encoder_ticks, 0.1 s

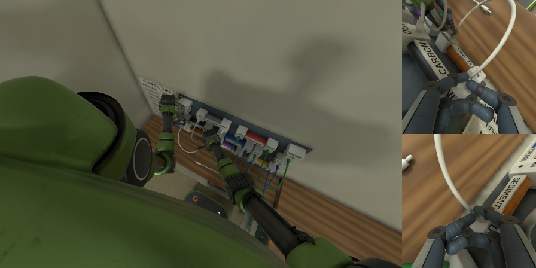R joints -47 29 45 -3 -81 -6, 483 217 887, 36 42 -84, 47 69 55, 0, tips 0 3 140, 12 16 147, -12 -20 98. L joints 31 11 93 -10 -106 -86, 486 410 1006, 29 -41 -86, -53 68 -50, 0, tips 0 3 140, 12 -8 144, -12 22 98. Torso joints 806. Base. Camera 76 34 1795, 44 24 -87, 49 -87 0
1511,2380,2559,2010,1130,1982,0,0,3,140,12,16,147,-12,-20,98,2399,2172,3105,1932,844,1064,0,0,3,140,12,-8,144,-12,22,98,806,0,0,2048

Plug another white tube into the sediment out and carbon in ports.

1526,2422,2493,2013,1148,1973,0,0,26,125,12,-10,133,-12,-22,98,2392,2188,3082,1933,857,1079,0,0,-10,133,12,12,132,-12,22,98,806,0,0,2048
